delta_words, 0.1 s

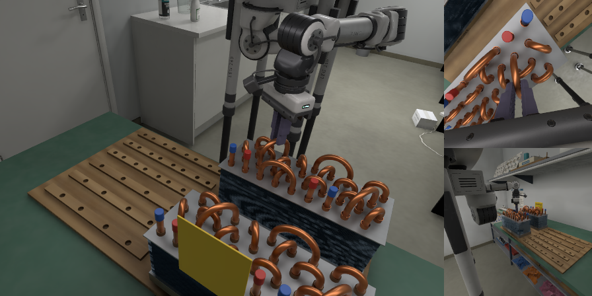R 152 356 534, 1 100 0, -46 0 89, 11. Base. Camera 596, 4 59 80, 100 -7 0

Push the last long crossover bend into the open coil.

R down 3 tipaway 0 close 11
